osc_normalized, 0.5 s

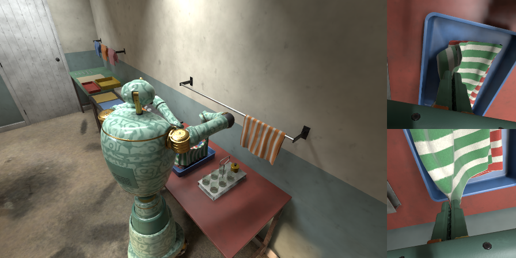R 515 -218 182, 12 -7 -99, 44 90 -1, 2. L 298 -106 182, 12 -5 -99, 44 90 1, 2. Base. Camera -661 -631 1084, 76 34 -55, 42 -91 2

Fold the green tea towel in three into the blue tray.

[-0.003, -0.012, -0.005, 0.000, 0.000, 0.000, 0.90, -0.005, -0.013, -0.016, 0.000, 0.000, 0.000, 1.00, 0.000, 0.000, 0.000]
